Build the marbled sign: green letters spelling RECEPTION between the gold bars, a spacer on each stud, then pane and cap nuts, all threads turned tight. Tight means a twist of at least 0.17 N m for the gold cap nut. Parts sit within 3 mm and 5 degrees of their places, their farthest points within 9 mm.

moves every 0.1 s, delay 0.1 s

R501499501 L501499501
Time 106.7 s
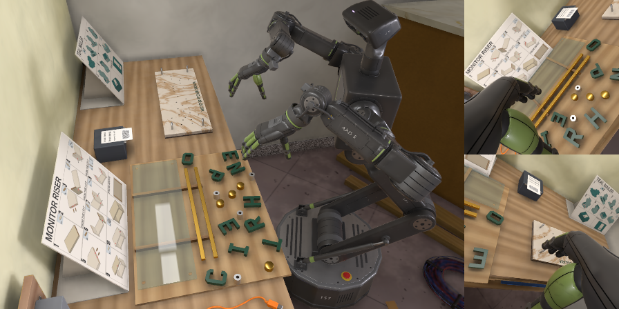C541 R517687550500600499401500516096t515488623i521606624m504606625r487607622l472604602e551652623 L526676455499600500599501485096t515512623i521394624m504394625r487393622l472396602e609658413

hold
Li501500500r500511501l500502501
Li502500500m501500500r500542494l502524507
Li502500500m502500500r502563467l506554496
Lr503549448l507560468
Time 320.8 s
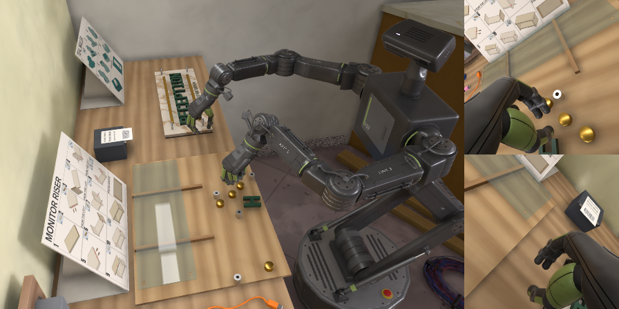C541 R477722541509599504409510460033t515523624i523570626m506571625r490540566l479539560e557680591 L507723472509599505590490542018t515470624i523437626m507437625r490460566l478461559e578684421

B495522506
B497514505
hold
hold
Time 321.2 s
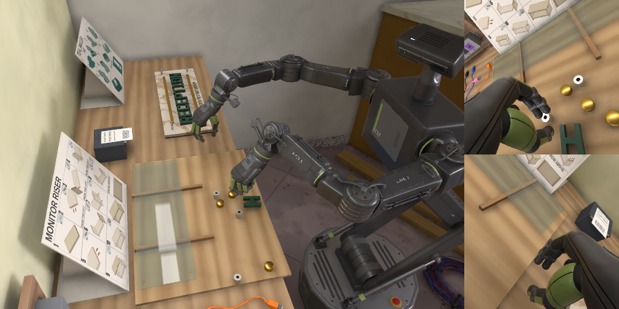C541 R481722533509600504410509458033t515523624i523570626m506571625r490540566l479539560e558680583 L513722464508600505590491543018t515470624i523437626m507437625r490460566l478461559e582684414

hold
hold
hold
hold
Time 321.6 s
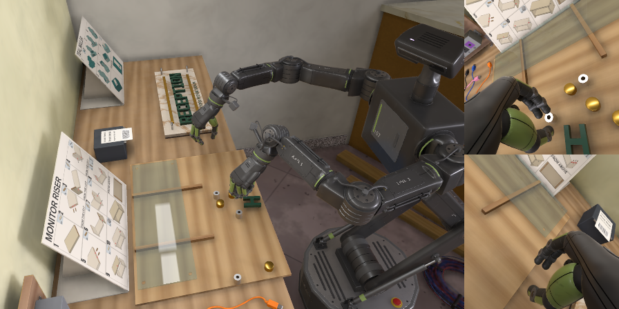C541 R480722531509600504410510458033t515523624i523570626m506571625r490540566l479539560e558680582 L512722462509599505590490543018t515470624i523437626m507437625r490460566l478461559e582684413

hold
R500501498 L500501498
R505501494 L502501494
R512501490500499501500 L505500489500500501500
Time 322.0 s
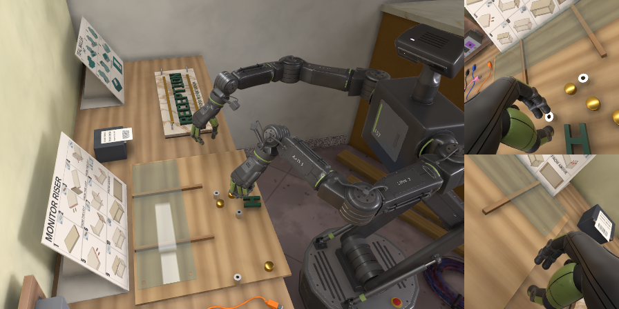C541 R481722530509600504410510458033t515523624i523570626m506571625r490540566l479539560e558680583 L512722462509600505590490543018t515470624i523437626m507437625r490460566l478461559e583684412

R524502482499498502500 L511499479499500501500
R534502474499497502500 L517498470499500502500
R540503469499497502500 L520498464499500502500
R543503467498497501500 L521498461499500502500
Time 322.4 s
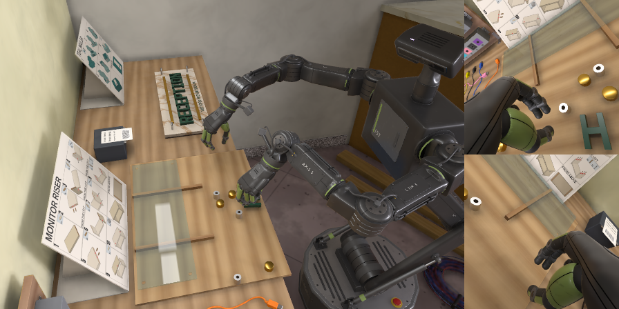C541 R494723520505600503411506455033t515523624i523570626m506571625r490540566l479539560e560681588 L519721450505600504590494543018t515470624i523437626m507437625r490460566l478461559e589685400

R543503468498497501500e505499509 L522498460498500502500e526497468
R542503469499496502500 L522498461498500502500
R540505470499496502500 L520498463499500502500
R535508473498497501500 L518499467499500501500
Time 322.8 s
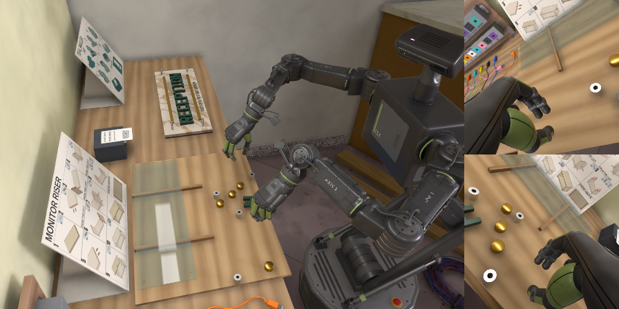C541 R513724506501600501413501450033t515523624i523570626m506571625r490540566l479539560e560681589 L529720433501600501590499543018t515470624i523437626m507437625r490460566l478461559e602685386

R524513481 L513499476499500501500
R513517489500499500500 L507499486
R504516495 L502500493
R500512498
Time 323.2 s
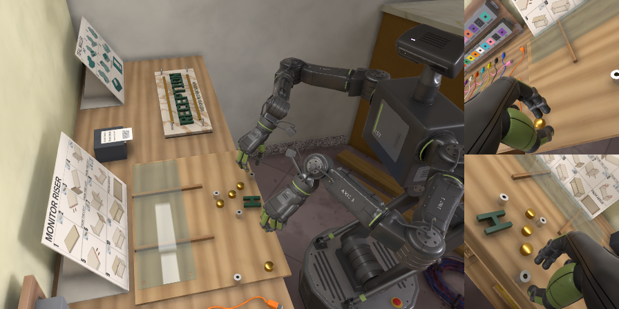C541 R520730501500600500414500448033t515523624i523570626m506571625r490540566l479539560e560685587 L533719426500600500590500543018t515470624i523437626m507437625r490460566l478461559e608685381

R499506499
hold
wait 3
R498501499 L498502499
R497502499 L497503499
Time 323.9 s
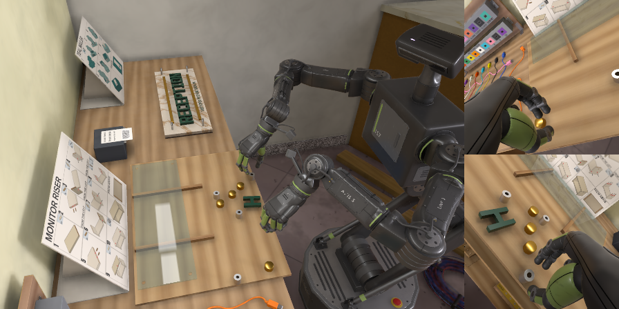C541 R520731501501600500414500448033t515523624i523570626m506571625r490540566l479539560e560686587 L532719426500600500590500543018t515470624i523437626m507437625r490460566l478461559e608685381

R497502498
L498502498
hold
hold
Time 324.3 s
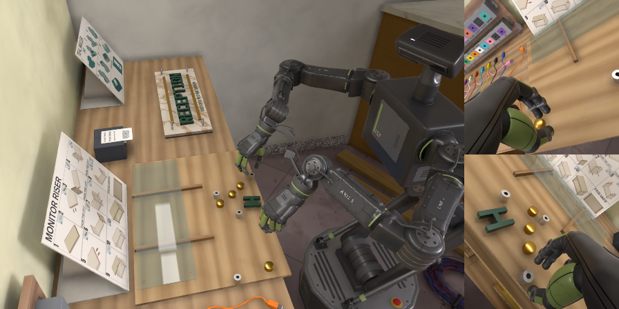C541 R520732501501600500414501448033t515523624i523570626m506571625r490540566l479539560e560686587 L532719426500600500590500543018t515470624i523437626m507437625r490460566l478461559e608686382

R500503498
R501506497
R503510496
R503512496499499501500
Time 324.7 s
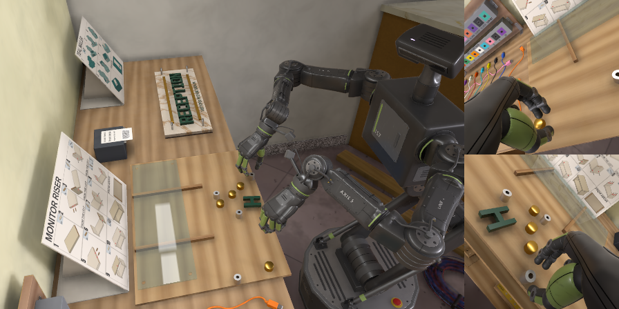C541 R520734500501600500414501449033t515523624i523570626m506571625r490540566l479539560e560687586 L532719426500600500590500543018t515470624i523437626m507437625r490460566l478461559e608686382

R501513497
R500512499500500500500
R499508499
R499505499
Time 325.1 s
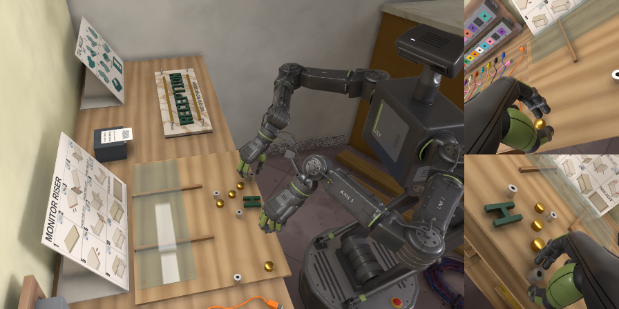C541 R521738500500600499415499448033t515523624i523570626m506571625r490540566l479539560e560689586 L532719426500600500590500543018t515470624i523437626m507437625r490460566l478461559e608686382

R499503499
hold
hold
Rt500505500i500494500m500495500
hold
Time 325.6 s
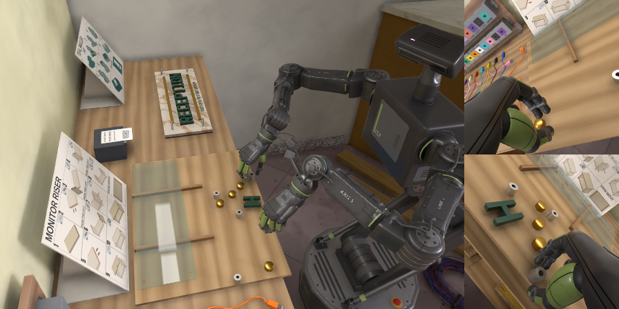C541 R521739500500600499415499448030t515524624i523569626m506570625r490540566l479539560e560690586 L532719426500600500590500543018t515470624i523437626m507437625r490460566l478461559e608686382

Rt500505500i500494500m500495500
Rt500504500i500494500m500495500
Rt500504500i500494500m500495500
Rt500504500i500494500m500495500
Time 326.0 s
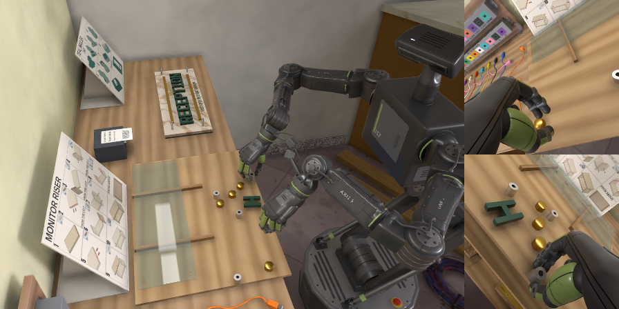C541 R521739500500600499415499448017t515530624i524561626m506562625r490540566l479539560e560690586 L532719426500600500590500543018t515470624i523437626m507437625r490460566l478461559e608686382

Rt500504500m500495500
Rt500499500i500499499m500495500
Rt501505499i500496499m500498499
Rt501512497i499493498m500497498r500501498l500501498
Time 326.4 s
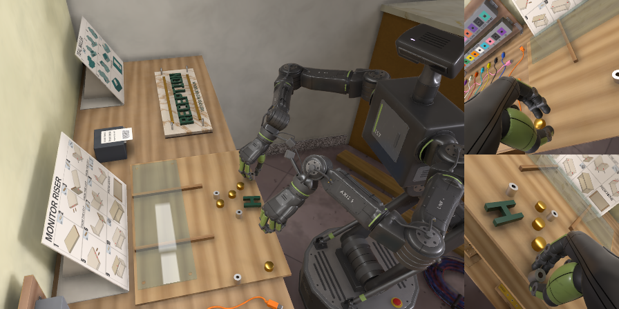C541 R521739500500600499415499448015t515529625i524559626m506559626r490540566l479539560e560690586 L532719426500600500590500543018t515470624i523437626m507437625r490460566l478461559e608686382

Rt502515496i499493498m500496497r500500497l501500497
Rr500500497l501500497
Ri498492497m500494497r500500497l501500497
Rr500500497
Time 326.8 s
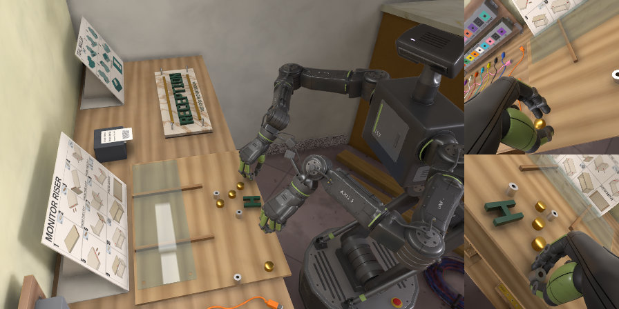C541 R521739500500600499415499448012t515532624i524558626m506560625r490540562l479539556e560690586 L532719426500600500590500543018t515470624i523437626m507437625r490460566l478461559e608686382

Rm500494498r500500497l500500498
Rt502513496i499493498r500500497l500500498
R499497498
R499491498r500501498l500501498
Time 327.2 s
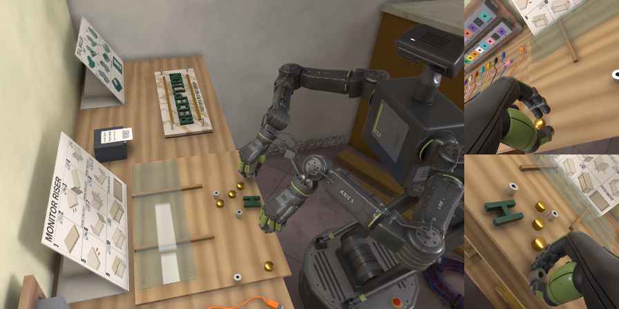C541 R521739500500600499415499448012t515532624i524558626m506560625r490540559l479539554e560690586 L532719426500600500590500543018t515470624i523437626m507437625r490460566l478461559e608686382

R499483499e501487505
R500476499
R499473499i498492497r499501499l500501499
R499474499
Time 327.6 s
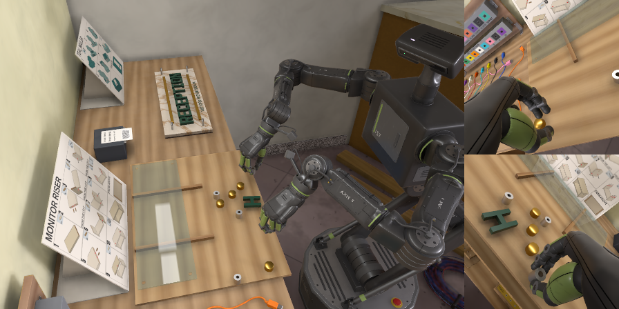C541 R521729500500600499415499448012t515532624i525558626m506560625r490541557l479541552e560684586 L532719426500600500590500543018t515470624i523437626m507437625r490460566l478461559e608686382

R499481499
R499488498r500501499l500501499
hold
hold
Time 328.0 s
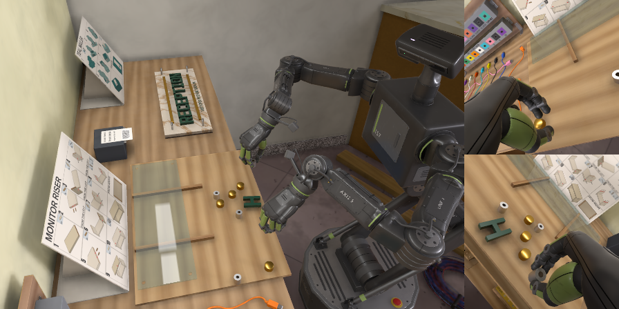C541 R521723500500600499415499448012t514532624i525557626m506560625r490542556l478542551e559681586 L532719426500600500590500543018t515470624i523437626m507437625r490460566l478461559e608686382

R499501499
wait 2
B502496500
Rt503513496r500501500 B505490500
R498501500 B508482500
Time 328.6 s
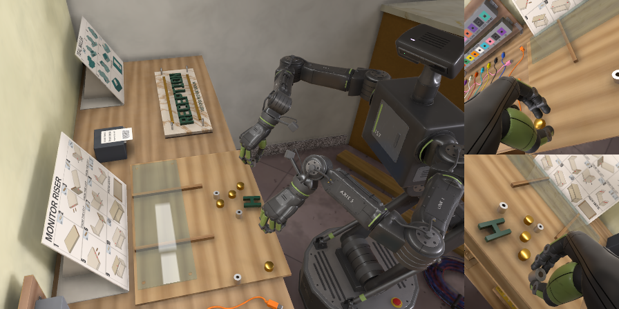C541 R521723500500600500415499448012t514532624i525557626m506559625r490542556l478542551e558681588 L532719426500600500590500543018t515470624i523437626m507437625r490460566l478461559e607686383

B511475500
B514468500
B516461500
B518455500
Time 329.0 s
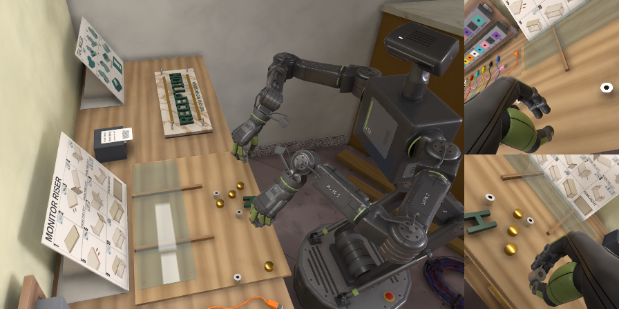C541 R512723510500600500415500448012t515532624i525557626m506559625r490543556l478542551e550681601 L523720436500600501590499543018t515470624i523437626m507437625r490460566l478461559e598685395

B520450500
B523445500
B525442500
B526440500
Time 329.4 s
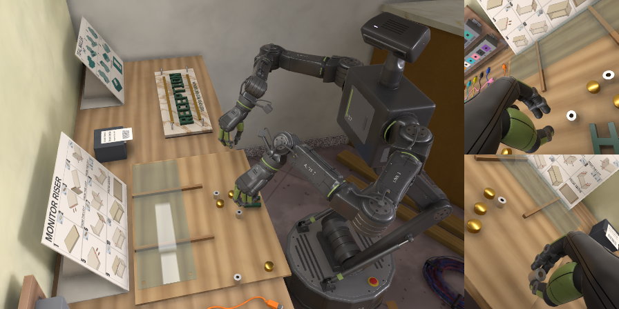C541 R499723530500600500415500448012t515532624i525557626m506559625r490543556l478542551e536681622 L510720457500600500590500544018t515470624i523437626m507437625r490460566l478461559e583685416

L501499501 B527438500
B527436500
B527435500
B527436500
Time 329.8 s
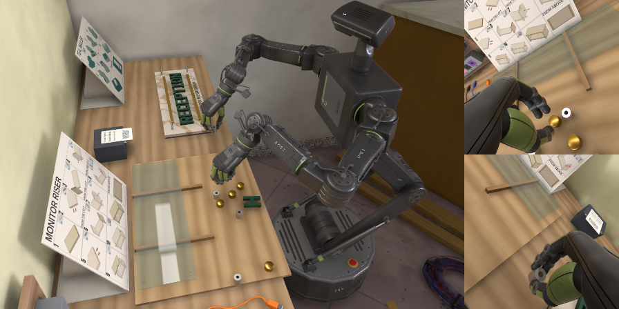C541 R481723555500600500415500448012t515532624i525557626m506559625r490543556l478542551e518681647 L492720481500600500590500544018t515470624i523437626m507437625r490460566l478461559e566685441

B528437500
Rt504513496 B527439500
B525441500
B523445500
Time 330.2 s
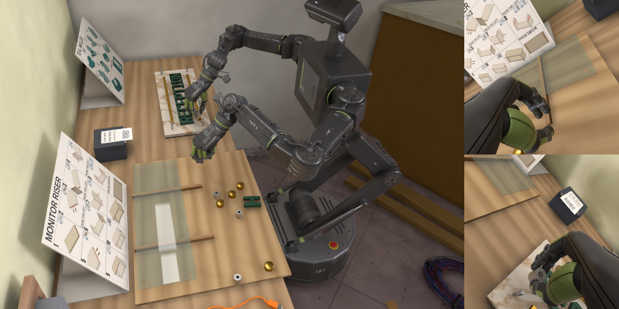C541 R464723580500600499415500448012t516532624i525558626m506559625r490543556l478542551e501681671 L475720506500600500590500544018t515470624i523437626m507437625r490460566l478461559e549685465

B521449500
B519454500
B517460500
Rt502514496i498491497m500493497 B515467500
